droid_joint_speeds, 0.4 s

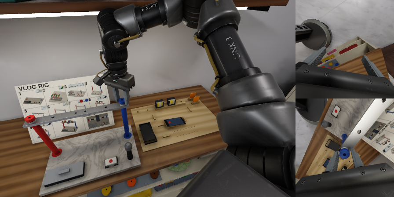R joints 130 26 -128 102 -64 31 -135, 531 -243 263, 1 0 -100, 90 44 0, 37. L joints 144 64 -130 136 -82 22 92, 355 411 236, 0 0 -100, 89 46 0, 110. Torso joints 671. Base. Head -38 38. Camera 118 -54 619, 61 -49 -62, -62 -78 0

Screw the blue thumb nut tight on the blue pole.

[-0.08, 0.05, 0.16, -0.03, -0.16, -0.04, 1.09, 0.77, 0.00, 0.00, 0.00, 0.00, 0.00, 0.00, 0.00, 0.00, 0.000, 0.000, 0.000, 0.000, 0.00, 0.00]
